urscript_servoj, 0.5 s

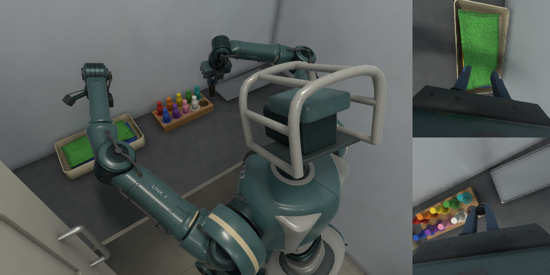R joints 111 48 -91 97 -95 96 -107, 527 -261 139, 34 -16 -93, -43 -90 0, 18. L joints 114 14 -106 44 -80 91 96, 647 189 154, 23 14 -96, 91 -39 16, 44. Torso joints 247. Base. Camera -73 391 781, 47 -47 -75, -72 -69 -2
servoj([1.9420, 0.8298, -1.5957, 1.6985, -1.6644, 1.6814, -1.8612]) # right
rq_move(214) # right
servoj([1.9825, 0.2459, -1.8583, 0.7762, -1.4045, 1.5932, 1.6691]) # left
rq_move(153) # left
set_torso([0.247])
set_base([0.000, 0.000, 0.0000])

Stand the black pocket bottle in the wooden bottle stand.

servoj([1.9014, 0.7359, -1.5989, 1.6806, -1.6834, 1.6483, -1.8136]) # right
rq_move(227) # right
servoj([1.9829, 0.2465, -1.8581, 0.7771, -1.4042, 1.5932, 1.6693]) # left
